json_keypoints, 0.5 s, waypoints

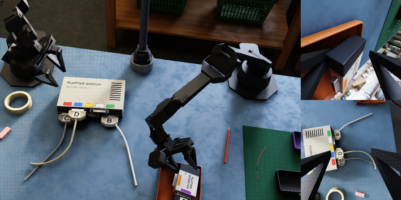R 368 -251 1040, 12 47 -87, 99 -13 6, 66. L 520 167 790, 42 60 -68, 14 70 70, 61. Camera 1129 -4 1835, -65 3 -76, -2 100 6
{"right": {"points": [354.2, -307.5, 1145.3, 325.9, -245.2, 1037.7, 411.0, -256.7, 1043.0]}, "left": {"points": [470.1, 94.6, 871.6, 525.9, 195.2, 818.6, 514.6, 138.4, 761.4]}}

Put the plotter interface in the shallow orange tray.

{"right": {"points": [354.3, -307.3, 1145.3, 326.0, -245.0, 1037.8, 411.0, -256.5, 1043.1]}, "left": {"points": [468.0, 80.8, 881.6, 522.3, 174.4, 815.8, 510.6, 110.9, 766.2]}}
